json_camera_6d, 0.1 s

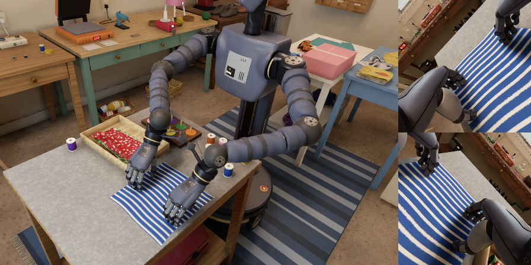R -185 168 985, -8 80 59, -49 48 -72, 59, tips 15 11 125, 21 84 126, 4 84 125, -13 82 121, -28 83 109. L -60 248 892, -8 81 59, 82 -29 50, 61, tips 14 -8 124, 21 -84 125, 4 -84 125, -13 -85 122, -28 -87 109. Base. Camera 1525, 7 -80 -59
{"right": {"position": [-0.185, 0.168, 0.985], "rotation": [0.866, 0.347, -0.360, -0.494, 0.481, -0.724], "gripper": 0.059, "thumb": [0.015, 0.011, 0.125], "index": [0.021, 0.084, 0.126], "middle": [0.004, 0.084, 0.125], "ring": [-0.013, 0.082, 0.121], "little": [-0.028, 0.083, 0.109]}, "left": {"position": [-0.060, 0.248, 0.892], "rotation": [-0.573, -0.519, 0.634, 0.816, -0.286, 0.503], "gripper": 0.061, "thumb": [0.014, -0.008, 0.124], "index": [0.021, -0.084, 0.125], "middle": [0.004, -0.084, 0.125], "ring": [-0.013, -0.085, 0.122], "little": [-0.028, -0.087, 0.109]}, "base": [0.000, 0.000, 0.000]}

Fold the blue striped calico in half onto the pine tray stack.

{"right": {"position": [-0.185, 0.170, 0.986], "rotation": [0.865, 0.348, -0.361, -0.495, 0.481, -0.724], "gripper": 0.040, "thumb": [0.015, 0.017, 0.125], "index": [0.021, 0.082, 0.126], "middle": [0.004, 0.081, 0.125], "ring": [-0.013, 0.079, 0.121], "little": [-0.028, 0.081, 0.109]}, "left": {"position": [-0.060, 0.251, 0.895], "rotation": [-0.572, -0.520, 0.634, 0.816, -0.288, 0.501], "gripper": 0.060, "thumb": [0.015, -0.009, 0.124], "index": [0.021, -0.084, 0.125], "middle": [0.004, -0.085, 0.125], "ring": [-0.013, -0.085, 0.122], "little": [-0.027, -0.086, 0.109]}, "base": [0.000, 0.000, 0.000]}
